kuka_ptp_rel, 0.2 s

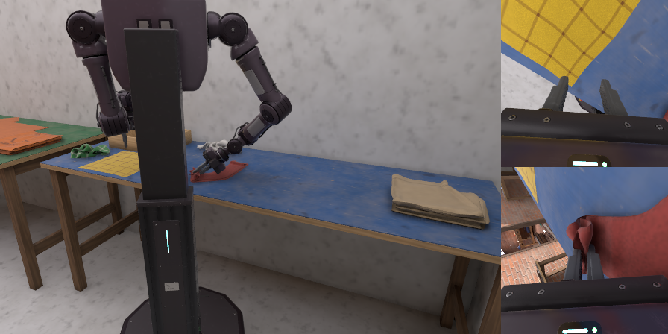R joints -2 33 -32 77 -58 5 77, 302 -73 30, -2 83 -56, 1 -56 -83, 6. L joints -1 -8 14 100 -50 -101 36, 423 218 133, 0 0 -100, 2 -100 0, 46. Torso joints 908. Base. Camera -1120 -161 576, 93 -10 -35, -10 -99 0

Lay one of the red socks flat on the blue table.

R: PTP_REL {A1 -0.10, A2 0.05, A3 0.02, A4 0.04, A5 0.02, A6 0.01, A7 -0.01}
R: GRIP(13.4)
